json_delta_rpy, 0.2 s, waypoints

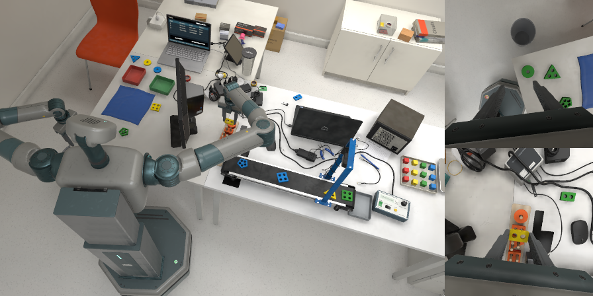R 572 -486 115, 0 -1 -100, -31 -95 1, 52. L 410 328 119, 0 -1 -100, 93 -37 1, 78. Base. Camera -515 -443 1627, 51 0 -86, 4 -100 3

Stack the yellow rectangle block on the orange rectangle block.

{"right": {"position": {"x": -8.0, "y": 0.4, "z": -29.1}, "rotation": {"roll": 0.1, "pitch": -0.1, "yaw": -0.1}, "grip": 0.32}, "left": {"position": {"x": 0.0, "y": 0.3, "z": -0.1}}, "base": {"forward": -0.2, "left": 0.2, "turn_left": 0.0}}
